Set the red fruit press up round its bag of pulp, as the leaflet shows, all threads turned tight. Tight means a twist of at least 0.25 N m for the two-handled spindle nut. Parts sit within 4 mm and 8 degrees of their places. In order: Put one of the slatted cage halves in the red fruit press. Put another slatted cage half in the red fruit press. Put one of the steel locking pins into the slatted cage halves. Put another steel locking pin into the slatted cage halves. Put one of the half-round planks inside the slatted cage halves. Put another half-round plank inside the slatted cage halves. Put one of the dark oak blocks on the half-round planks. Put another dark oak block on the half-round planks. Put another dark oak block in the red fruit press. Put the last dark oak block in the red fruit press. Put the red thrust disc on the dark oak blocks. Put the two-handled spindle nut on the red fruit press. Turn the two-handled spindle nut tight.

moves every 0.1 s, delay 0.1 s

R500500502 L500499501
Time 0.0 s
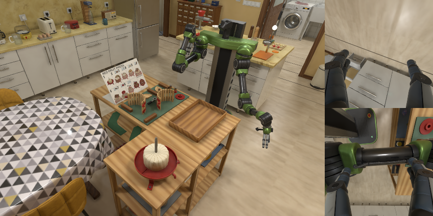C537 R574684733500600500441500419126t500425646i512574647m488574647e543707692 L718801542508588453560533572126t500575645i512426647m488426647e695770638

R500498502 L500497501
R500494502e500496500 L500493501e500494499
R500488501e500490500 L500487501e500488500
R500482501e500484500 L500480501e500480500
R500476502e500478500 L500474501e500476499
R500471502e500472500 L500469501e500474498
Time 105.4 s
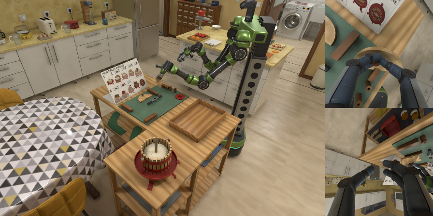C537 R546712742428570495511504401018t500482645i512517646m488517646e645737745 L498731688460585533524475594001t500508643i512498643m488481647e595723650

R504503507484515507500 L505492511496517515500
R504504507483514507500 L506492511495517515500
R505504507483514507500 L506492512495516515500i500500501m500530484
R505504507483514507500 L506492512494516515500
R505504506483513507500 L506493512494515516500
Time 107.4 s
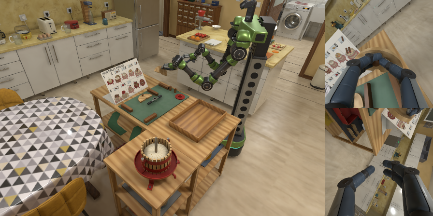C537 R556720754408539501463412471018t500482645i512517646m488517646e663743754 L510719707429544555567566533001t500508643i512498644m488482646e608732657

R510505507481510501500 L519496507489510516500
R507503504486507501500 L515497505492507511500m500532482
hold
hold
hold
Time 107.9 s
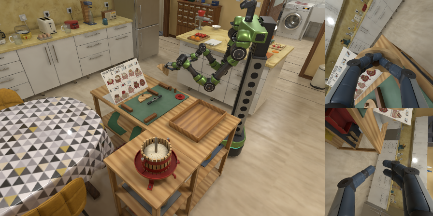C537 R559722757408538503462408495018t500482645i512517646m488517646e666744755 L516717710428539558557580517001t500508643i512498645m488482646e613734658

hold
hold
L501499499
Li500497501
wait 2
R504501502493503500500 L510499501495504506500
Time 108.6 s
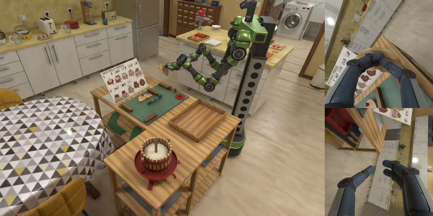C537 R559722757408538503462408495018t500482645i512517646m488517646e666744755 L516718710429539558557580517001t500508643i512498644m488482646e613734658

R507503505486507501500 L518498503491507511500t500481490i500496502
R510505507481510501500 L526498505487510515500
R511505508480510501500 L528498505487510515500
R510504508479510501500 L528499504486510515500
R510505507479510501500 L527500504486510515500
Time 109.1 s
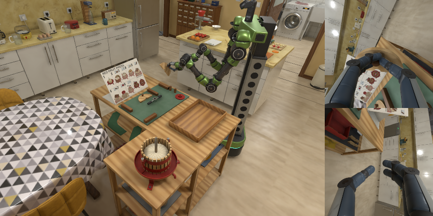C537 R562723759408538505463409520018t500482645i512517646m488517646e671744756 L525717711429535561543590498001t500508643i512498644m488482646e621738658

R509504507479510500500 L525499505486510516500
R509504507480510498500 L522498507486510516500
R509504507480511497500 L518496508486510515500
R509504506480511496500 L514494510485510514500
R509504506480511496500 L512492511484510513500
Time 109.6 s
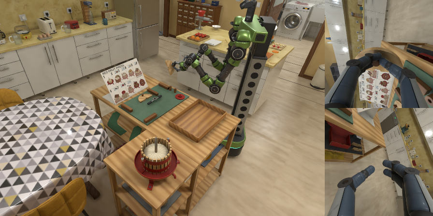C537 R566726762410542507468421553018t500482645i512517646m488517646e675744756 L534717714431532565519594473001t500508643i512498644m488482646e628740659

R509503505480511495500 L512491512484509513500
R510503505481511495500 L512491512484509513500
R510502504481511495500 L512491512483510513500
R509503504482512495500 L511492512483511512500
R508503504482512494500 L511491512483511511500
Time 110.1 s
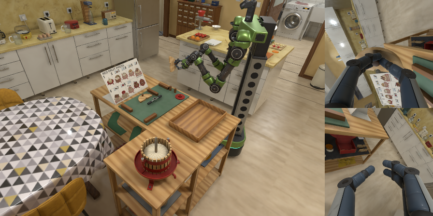C537 R570728765414551509474444579018t500482645i512517646m488517646e677745756 L539713719434536566495586449001t500508643i512498644m488482646e629740662

R508503504482513494500 L511491512483510511500
R509502503482513494500 L511491512483510511500
R509502503482513495500 L512492512483511511500
R509502503482514495500 L512491512483512510500
R509503503483514495500 L511491511483512510500
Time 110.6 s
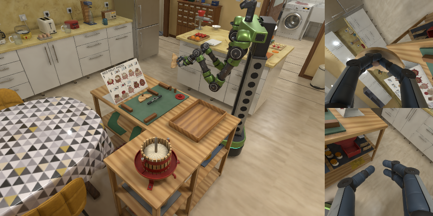C537 R573729766421560509486467593018t500482645i512517646m488517646e678745756 L543710724438542567474569432001t500508643i512498644m488482646e629739666

R509503503483515494500 L511491511483512510500
R509503503484515494500 L511492511484512510500
R509502503484515495500 L511491511484512510500
R509502503484515495500 L511491511484513510500
R509502503484516495500 L511491512484513510500
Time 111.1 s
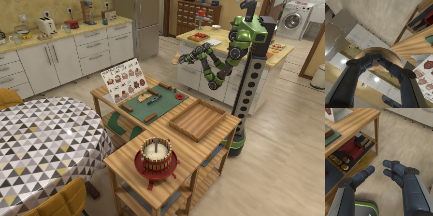C537 R577731768429570509509496599018t500482645i512517646m488517646e681745754 L549707730444551565450542424001t500508643i512498644m488482646e629738671

R508503503485517495500 L511492511485513510500
R508503503486517495500 L511492511485513510500
R508502503486517495500 L511492511485514510500
R509502503486517494500 L510491511485514510500
R508502503487516491500 L510491511485515510500
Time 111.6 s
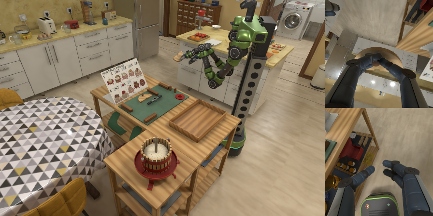C537 R581732770438578509535516592018t500482645i512517646m488517646e684744753 L553704735449559563430515430001t500508643i512498644m488482646e629737675

R506502502489514487500 L510492511485515509500
R505501502490513485500 L510492511485514507500
R504501502491513484500 L509493510484514504500
R505501502491514483500 L508492509483513501500
R505500502492514484500 L508493508482513498500
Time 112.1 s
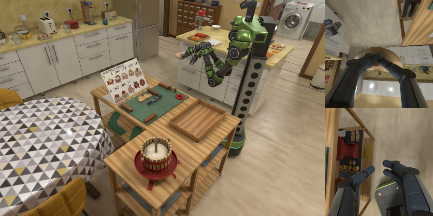C537 R583734771457590507558521579018t500482645i512517646m488517646e676744757 L557701740456569558416491447001t500508643i512498644m488482646e627734681

R505500502493513485500 L507493508483512497500
R504500501494511486500 L506494506485510496500
R503500501496509488500 L505495505488508496500
R502500500497508491500 L504496503491507497500
R502500500498505494500 L503497502494505498500
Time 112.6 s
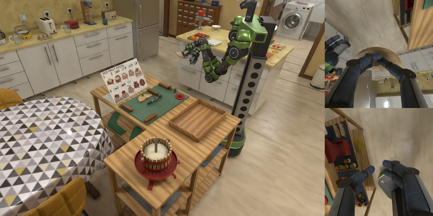C537 R585735772479598504575514565018t500482645i512517646m488517646e667744760 L560699743469583546408485464001t500509643i512498644m488482646e622728689

R502500499499503497500 L502497501496503499500
L502498500
hold
R501499499500500500500
hold
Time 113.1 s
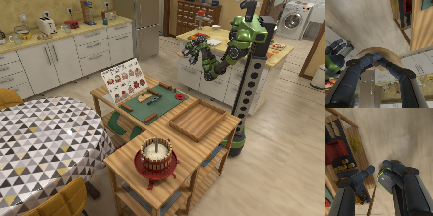C537 R586735772483598503578512562018t500482645i512517646m488517646e666743760 L561698744471586543406485468001t500509643i512498644m488482646e621727691

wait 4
L501499498
hold
hold
B499499503
B496497513
L501499499 B492493528
B488489542
B485486554
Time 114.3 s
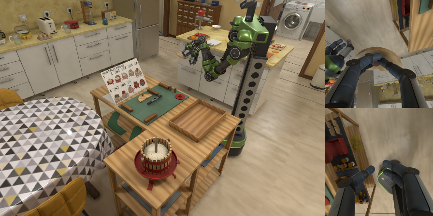C537 R584735768483598502574512566018t500482645i512517646m488517646e665743761 L560698738469586541408485463001t500509643i512498644m488482646e625727688

B482484563
B480482570
B479481574
B479481575
B480481573
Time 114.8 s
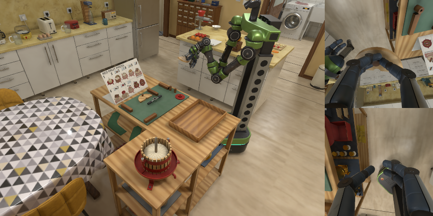C537 R582735748483598498556512582018t500482645i512517646m488517646e661743761 L566698713460586532420485442001t500508643i512498644m488482646e641727680

Lt500482491i500497502 B482483567
B484485558
B487488547
B490491534
B494496519
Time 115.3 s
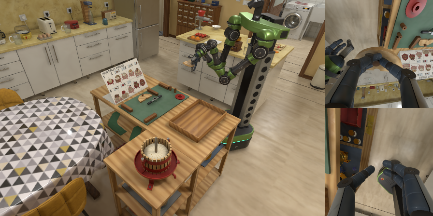C537 R583735731484598494537512592018t500482645i512517646m488517646e658743760 L575698694454586523435485426002t500509644i512498644m488482646e654727677

B500499509
B508499512
B517498526
B526497541
B533497553
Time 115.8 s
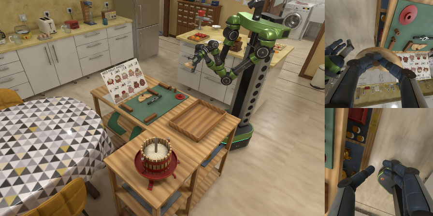C537 R579735722484598492530512595018t500482645i512517646m488517646e649743755 L574698684452586519440484421002t500509644i512498644m488482646e652727672

B539496563
B544496571
B546496574
B546497574
R502499500 B544497571
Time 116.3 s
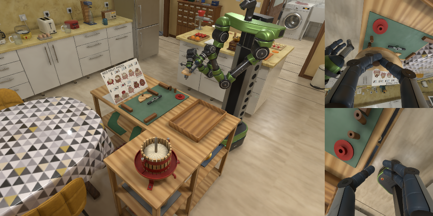C537 R559735683487599489506512599018t500482645i512517646m488517646e619743732 L563699646449586507461485409002t500509644i512498644m488482646e643727653

B540497566
B534497556
B527497544
B518498530
B509499515
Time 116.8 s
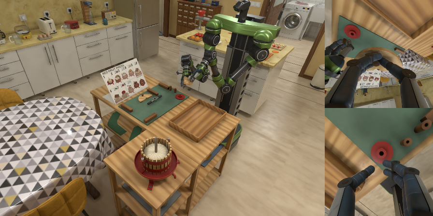C537 R552735648489599487485512598018t500482645i512517646m488517646e602743711 L564699612449586497481485403002t500509644i512498644m488482646e640727637

hold
hold
hold
hold
hold
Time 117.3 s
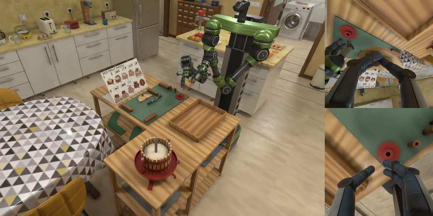C537 R552735646489598486484512598018t500482645i512517646m488517646e601743710 L564698610449586496482484403002t500509644i512498644m488482646e640727637

hold
hold
hold
hold
hold
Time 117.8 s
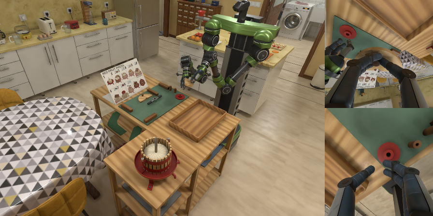C537 R552735646489598486484512598018t500482645i512517646m488517646e601743710 L564698610449586496482485403002t500509644i512498644m488482646e640727637

R490500500500503499500t500497500i500502500m500502500 L492501497501500498500
R478501500500506499500t500489500i500511500m500511500 L482503494502501496500
R463501501501510498500t500487500i500514500m500514500 L470505490502501494500
R454503501501513497500m500511500 L461508488503502492500
R445503501501515496500 L454509486503502490500
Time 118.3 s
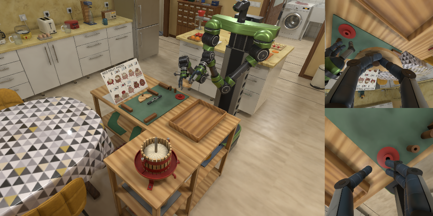C537 R543735646490599488492512599038t500472645i512527646m488527647e595742707 L557700608453588498481488403002t500509644i512498644m488482646e634722634

R440503501501517496500t500498500 L449510484504502489500
R437502501501518497500 L446510483504502489500
R437503501502518497500 L446510483505503489500
R437503501502518498500 L449509484505503490500
R437503501502518498500 L453508485504502491500
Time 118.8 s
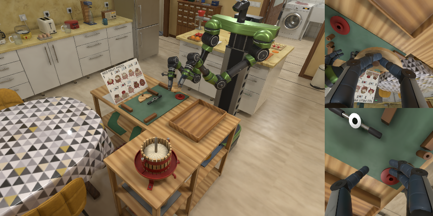C537 R515737647495600492519509598045t500469645i512531646m488530647e579737701 L533705601470595506475498403002t500509644i512498644m488482646e619705629

R437502501502518498500 L460507487503501493500
R437502500502518498500 L468505490502501494500
R437502500502518498500 L477504493502501496500
R437503500502518499500 L485502495501501498500
R439503501502517499500
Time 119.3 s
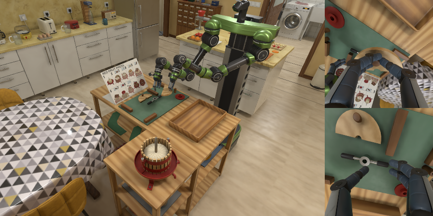C537 R487739647498600496545504589045t500469645i512531646m488530647e562727696 L517709596482598511474506404002t500509644i512498644m488482646e609687625

R443502501502516499500 L499499499500500500500
R451501500502514500500
R460501500502512500500
R471500500501509500500
R481499500
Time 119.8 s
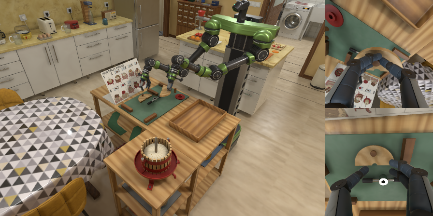C537 R463741647501600500564500577045t500469645i512531646m488530647e548715693 L516709596482598511474506404002t500509644i512498644m488482646e609686625

R491499500500503501500
hold
hold
hold
hold
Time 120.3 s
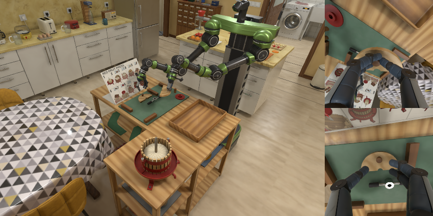C537 R460741647500600500567500575045t500469645i512531646m488530647e547713692 L516709596482598511474506404002t500509644i512498644m488482646e609686625

hold
R502498499
hold
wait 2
R501508499t500504500i500496500m500496500
R501518498i500495500m500495500
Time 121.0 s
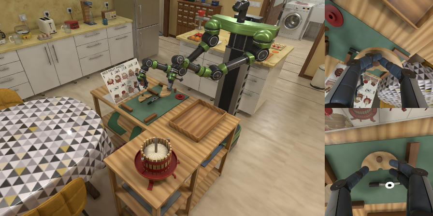C537 R460741647500600500567500575045t500469645i512531646m488530647e547713692 L516709596482598511474506404002t500509644i512498644m488482646e609686625

R501526497t500504500m500495500
R501526498t500504500i500495500m500495500
R501523499t500504500i500496500m500495500
R502520500501501501500t500504500i500496500m500495500
R501514500t500504500i500496500m500495500
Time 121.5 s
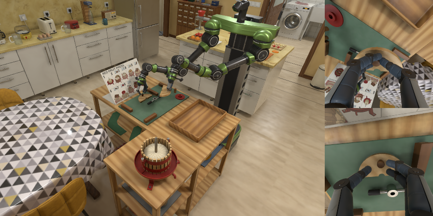C537 R459753646500600500567500574030t500476645i512523646m488522647e549715693 L516709596482598511474506404002t500509644i512498644m488482646e609686625

R502510500t500504500i500496500m500495500
Rt500504500i500496500m500495500
Rt500504500i500496500m500495500
Rt500504500i500496500m500495500
Rt500504500i500496500m500495500
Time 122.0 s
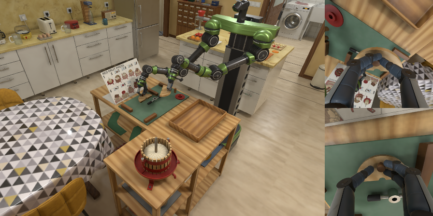C537 R460755646500600501567500574018t500482645i512518646m488516647e550716693 L516709596482598511474506404002t500509644i512498644m488482646e609686625

Rt500504500i500495500m500501500
R501499500t500504500i500495500m500502500
Rt500504500i500501500
Rt500503499i500497499m500496499
Rt500509496i500491497m500490497
R502497501t500510495i500488496m500489496 L503498501
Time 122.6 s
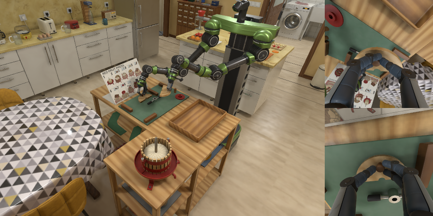C537 R459755646500600501567500574012t500486645i512516647m488515647e550716693 L516709596482598511474506404002t500509644i512498644m488482646e609686625

R502488501t500511495i500488495m500490496 L511498503500500502500
R502477501t500513494i500487495m500489496 L521499506499500504500
R505464502t500516492i500485494m500488495 L533499509498500507500
R512457505499500501500 L542499511498500508500
R525458511498500502500t500518491i500483492m500487494 L550499514497500509500
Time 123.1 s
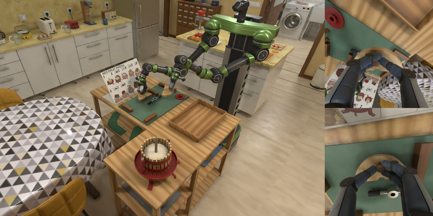C537 R460748647499600501567500574008t500488644i512514646m488511646e549716692 L523709598477597509473503404002t500509644i512498644m488482646e616700627

R539465519498500504500t500520490i500481491m500485493 L555499516497500510500
R549472524498500504500t500522488i500479490m500483492 L558499517497500511500
R554474526498500505500 L559500517497500511500
R555475526498500504500 L556500516497501510500
R555476525498500504500t500521489 L551500515498501509500
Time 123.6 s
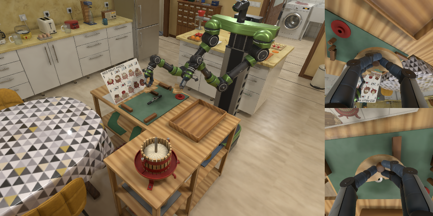C537 R478733655492600497567507574007t500489643i512514646m488511645e562728699 L547709604461592505474494404002t500509644i512498644m488482646e634722632

R552477525498500504500 L543500512498500507500
R549479523498499504500 L535500510498500506500
R542482520498499503500 L526500507499500504500
R535485516499500502500 L518499505499500503500
R526489512499500501500 L510499503
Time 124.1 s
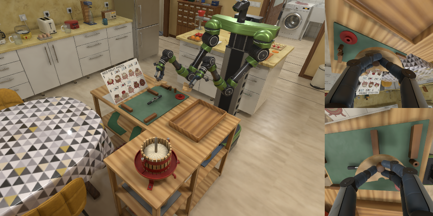C537 R499724665485599493566515574007t500489643i512514646m488511645e574735704 L563709609452588502474488404002t500509644i512498644m488482646e646731635

R518492508500500501500 L505499501500500501500
R510496505 L502499500
hold
hold
hold
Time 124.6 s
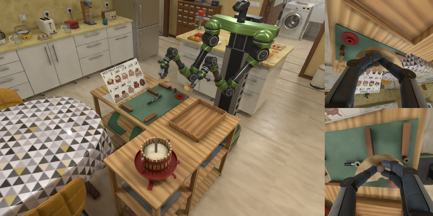C537 R504722668484599493565516574007t500489643i512514646m488511645e576736705 L565709609451587502474488404002t500509644i512498644m488482646e647732636

hold
Ri500478489 B500504500
B500510500
B499517499
B499524499
B499532499
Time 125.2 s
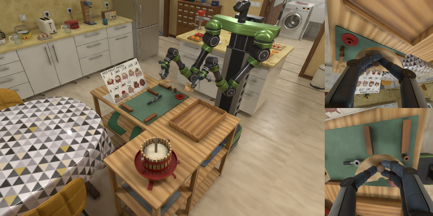C537 R508722665484599493566515574007t500488643i512514646m488511645e581736701 L568709606451587502474488404002t500509644i512498644m488482646e652732631

B499538499
B499544498
B499549498
B498555498
R502498500 B498560498
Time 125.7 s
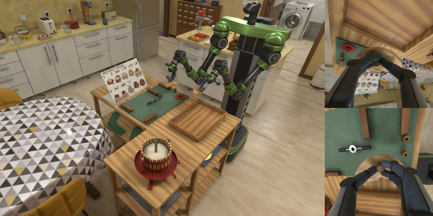C537 R525722651484599493566515574007t500488643i512514646m488511645e599736686 L585709592451587502474488404002t500509644i512498644m488482646e670732616

B498564497
B498567497
B498570498
B498572498
B498573497
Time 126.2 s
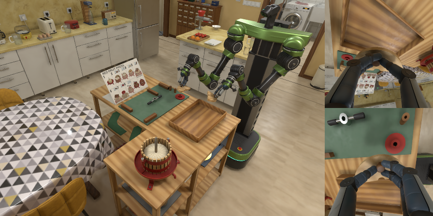C537 R549722632484599494567515573007t500488643i512514646m488511645e621736668 L608709572451587503473488404002t500509644i512498644m488482646e691732597

B498574497
B498574497
B497573497
Rt500520490i500477489 B498572497
B498570498
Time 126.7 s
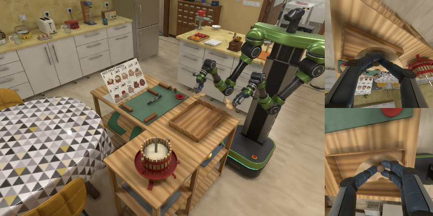C537 R581722606484599494567515572007t500488643i512514646m488511645e656736638 L639709545451587504472488405002t500509644i512498644m488482646e725732567

B498566498
B498563498
R501499501499500500500 B498559497
B498554498
B499548498
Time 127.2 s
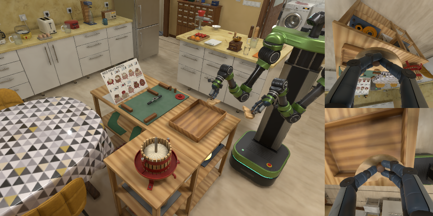C537 R606722584484599494568516571007t500488643i512514646m488511645e680736617 L664709523451587504471488405002t500509644i512498644m488482646e749732545

Lt500482492i500498501 B499543499
B499537499
B499530499
B499523499
B499517499
